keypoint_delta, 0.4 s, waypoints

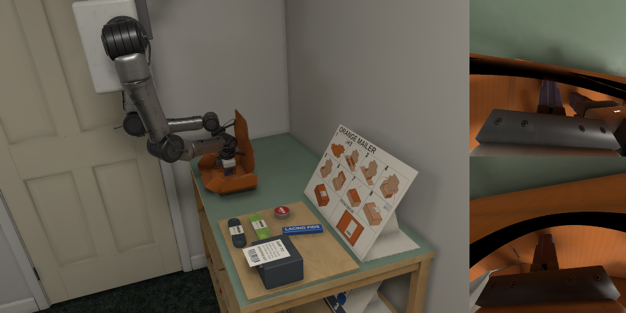R -104 712 1401, -6 96 25, 24 26 -94, 0. L -85 643 1494, 42 90 10, 22 0 -98, 0. Base. Camera 727, -4 41 91, 99 10 0

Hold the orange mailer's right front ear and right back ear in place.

R497437471505507483507505473 L497505500498502500498502500 B499500500
